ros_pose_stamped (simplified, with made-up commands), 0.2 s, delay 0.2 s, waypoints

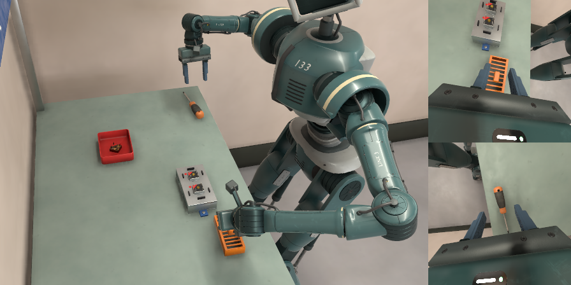R 269 -398 152, -1 20 -98, 100 3 0, 62. L 370 225 91, -7 -70 -71, -99 10 0, 40. Base. Camera 726 953 1000, -29 -72 -63, -94 34 4
right_pose: {position: {x: 0.2693, y: -0.3980, z: 0.1517}, orientation: {x: -0.693, y: -0.714, z: -0.070, w: 0.074}}
right_gripper: {position: 0.0624}
left_pose: {position: {x: 0.3704, y: 0.2252, z: 0.0907}, orientation: {x: 0.619, y: -0.686, z: 0.257, w: 0.283}}
left_gripper: {position: 0.0397}
base: {forward: 0.0000, left: 0.0000, turn_left: 0.000}

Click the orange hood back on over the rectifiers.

right_pose: {position: {x: 0.2695, y: -0.3985, z: 0.1512}, orientation: {x: -0.693, y: -0.714, z: -0.070, w: 0.077}}
right_gripper: {position: 0.0630}
left_pose: {position: {x: 0.3704, y: 0.2252, z: 0.0807}, orientation: {x: 0.621, y: -0.684, z: 0.258, w: 0.283}}
base: {forward: 0.0002, left: -0.0002, turn_left: 0.000}
